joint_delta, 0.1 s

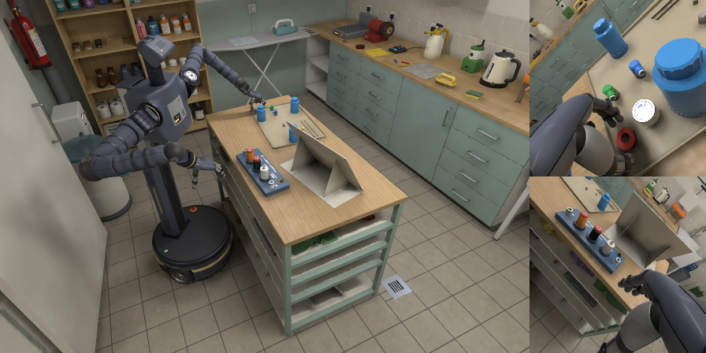R joints 128 89 -117 111 115 -68 -36, 432 -363 1093, 0 0 -100, 56 83 0, 96, tips 15 -12 123, 21 106 124, 4 106 125, -13 107 122, -28 104 102. L joints 51 110 -96 100 52 -14 58, 305 653 879, 0 0 -100, -87 -50 0, 48, tips 15 -15 124, 24 -79 125, 7 -78 125, -10 -40 66, -21 -39 60. Torso joints 730. Base. Camera 994 -1260 1930, -26 73 -63, 96 29 -5

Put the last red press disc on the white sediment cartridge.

Rt500500500 L513493484494483501513501t500501500i500500500m500500500r500500500l500500500 B500500500
